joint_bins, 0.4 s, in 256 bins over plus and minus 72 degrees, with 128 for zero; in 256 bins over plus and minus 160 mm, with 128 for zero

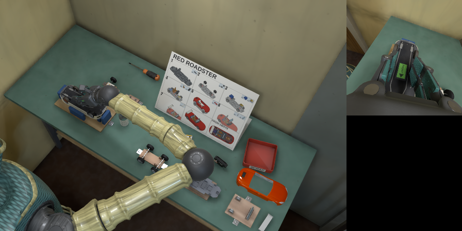R joints 101 40 79 120 106 33 -14, 622 111 873, 4 77 -64, 100 -6 0, 42. Torso joints 459. Camera -39 -687 2355, 45 22 -87, 47 -88 1

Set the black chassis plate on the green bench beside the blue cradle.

128 128 128 128 128 128 128 0 128
